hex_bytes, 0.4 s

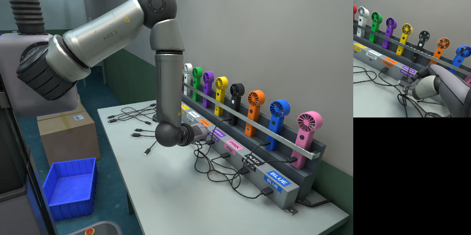R 67 380 630, 4 81 59, 87 -32 38, 2, tips 13 30 104, 13 52 106, 5 36 57, -8 35 50. Base. Camera 1269, 0 43 90, 100 -1 0

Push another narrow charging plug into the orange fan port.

7409D876856E661CA4FFF800800800800800800800800800800800800800800800
